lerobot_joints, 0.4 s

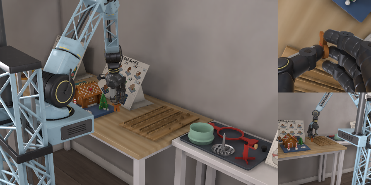R joints -16 37 19 116 -31 23 22, 590 320 115, 12 6 -99, 80 59 13, 3, tips 0 -13 175, 30 7 176, 0 14 179, -30 7 177. Torso joints 576. Camera -539 -1314 908, 58 73 -35, 79 -62 1
{"j1.pos": -15.8, "j2.pos": 37.4, "j3.pos": 19.2, "j4.pos": 116.2, "j5.pos": -31.2, "j6.pos": 23.2, "j7.pos": 22.3, "grip.pos": 2, "thumb_x.pos": 0.0, "thumb_y.pos": -13.0, "thumb_z.pos": 175.5, "index_x.pos": 30.3, "index_y.pos": 6.9, "index_z.pos": 176.2, "middle_x.pos": 0.0, "middle_y.pos": 13.6, "middle_z.pos": 178.9, "ring_x.pos": -30.3, "ring_y.pos": 6.5, "ring_z.pos": 176.6, "t1.pos": 576.5}

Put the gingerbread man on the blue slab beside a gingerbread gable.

{"j1.pos": -29.1, "j2.pos": 36.2, "j3.pos": 14.8, "j4.pos": 117.2, "j5.pos": -32.9, "j6.pos": 23.0, "j7.pos": 50.3, "grip.pos": 0, "thumb_x.pos": 0.0, "thumb_y.pos": -8.0, "thumb_z.pos": 173.4, "index_x.pos": 30.3, "index_y.pos": 7.0, "index_z.pos": 176.2, "middle_x.pos": 0.0, "middle_y.pos": 5.4, "middle_z.pos": 175.8, "ring_x.pos": -30.3, "ring_y.pos": 6.9, "ring_z.pos": 176.1, "t1.pos": 576.2}
